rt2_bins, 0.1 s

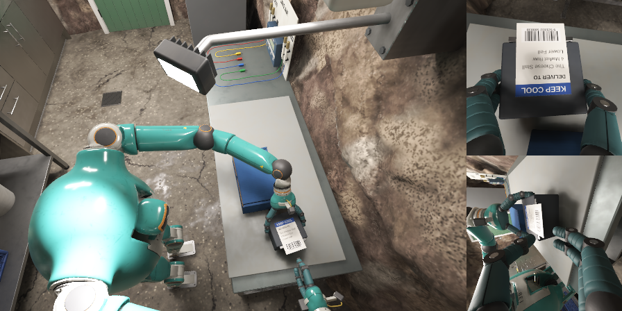R 598 -208 114, -4 86 -50, 6 -50 -86, 28, tips 0 -23 145, 12 22 147, -12 22 147. L 589 -56 76, 2 -58 -81, -100 -7 2, 119, tips 0 68 147, 12 -68 146, -12 -67 146. Base. Camera 396 -277 1005, 4 51 -86, 99 -14 -3

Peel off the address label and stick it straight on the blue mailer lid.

0 132 129 127 129 124 122 199 128 128 128 128 128 128 128 128 128 128 128 128 128 128 128 45 128 128 128 128 128 128 128 128 128 128 128 128
